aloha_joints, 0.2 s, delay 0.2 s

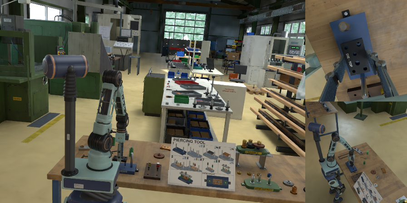R joints 24 10 10 141 -4 30 -98, 318 -75 95, -1 0 -100, 100 -3 0, 55. Torso joints 399. Base. Camera -1385 -309 906, 97 3 -23, 4 -100 8
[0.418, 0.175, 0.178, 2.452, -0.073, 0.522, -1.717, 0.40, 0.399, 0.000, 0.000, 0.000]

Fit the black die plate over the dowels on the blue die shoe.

[0.423, 0.180, 0.180, 2.462, -0.066, 0.501, -1.726, 0.32, 0.399, 0.000, 0.000, 0.000]
